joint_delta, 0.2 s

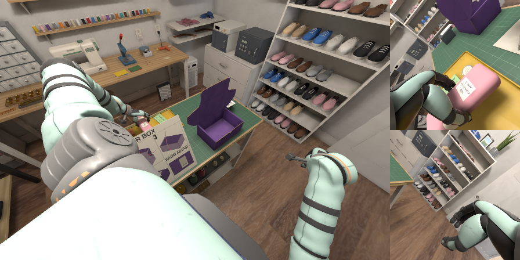R joints 20 -4 -14 107 11 -98 53, 502 -113 228, 20 -2 -98, 97 -11 20, 30, tips 12 18 104, 18 60 105, 3 60 105. L joints 36 93 -109 71 31 36 46, 252 643 92, -4 -1 -100, -99 16 4, 50, tips 13 -9 105, 18 -71 105, 4 -72 105. Torso joints 448. Base. Head 41 52. Camera 49 53 713, 47 41 -79, 66 -75 0

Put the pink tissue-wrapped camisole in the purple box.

R501500500499500500500501t500500500i500501501m500500500 L546558503587539391581485t501484498i500511499m500507499 B500500500
